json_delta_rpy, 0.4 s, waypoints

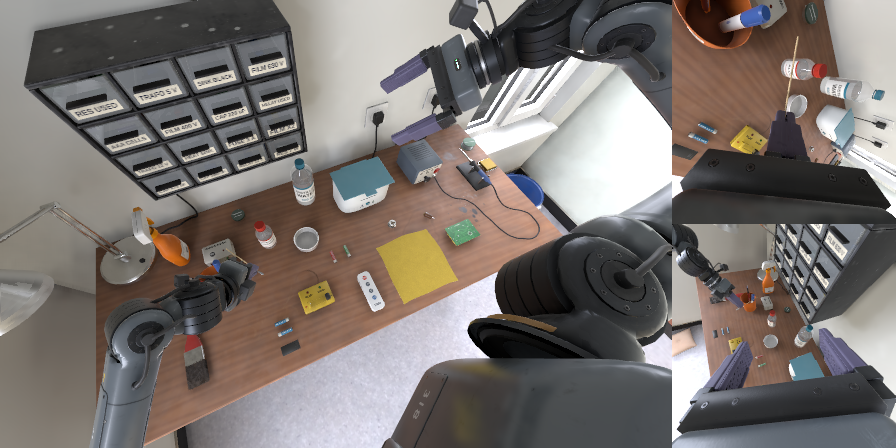R 344 -414 509, 66 42 -63, 69 -68 26, 94. L 484 -79 194, 26 -52 -81, 16 -81 57, 1. Base. Camera 199 -51 808, 28 -37 -89, -80 -60 0

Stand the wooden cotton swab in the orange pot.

{"right": {"position": {"x": -0.1, "y": 0.2, "z": -0.2}}, "left": {"position": {"x": 28.6, "y": 36.2, "z": 34.9}, "rotation": {"roll": -13.2, "pitch": 16.2, "yaw": 12.7}, "grip": 0.00}, "base": {"forward": 0.0, "left": -0.1, "turn_left": 0.0}}
